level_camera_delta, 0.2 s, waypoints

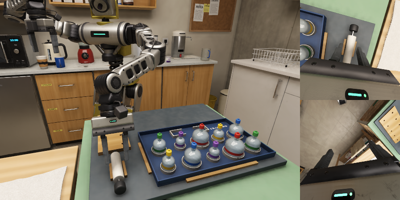R -459 78 757, 0 100 0, 94 0 -33, 110. L -93 331 372, 11 93 -36, -96 0 -29, 42. Base. Camera 1207, 0 38 92, 100 0 0

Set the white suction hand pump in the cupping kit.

R500500500 L499512501 B500500500
